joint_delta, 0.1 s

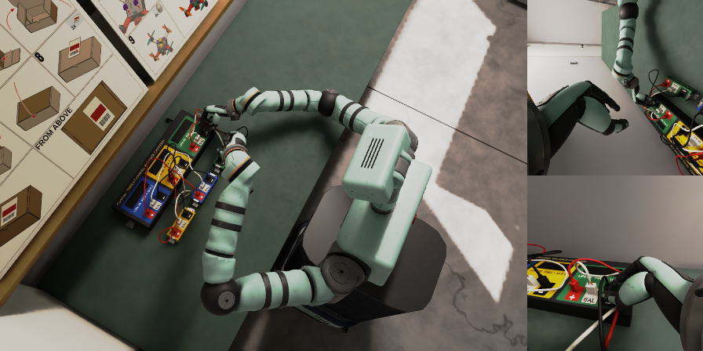R joints 62 36 -32 89 61 -65 91, 667 -55 65, 13 70 -70, 98 -18 1, 1, tips 16 29 104, 13 48 105, 6 38 52. L joints 107 66 -56 112 110 -70 -6, 523 58 291, 64 0 -76, 0 100 0, 10, tips 12 -24 104, 12 -56 106, 6 -37 62. Torso joints 173. Base. Camera 262 490 1333, 11 -36 -93, -88 -47 8

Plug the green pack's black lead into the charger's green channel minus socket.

R499496495495498501496499t499513495i503484494m500500501 L502501501499502499500499t500501500i500500500m500500499 B500500500
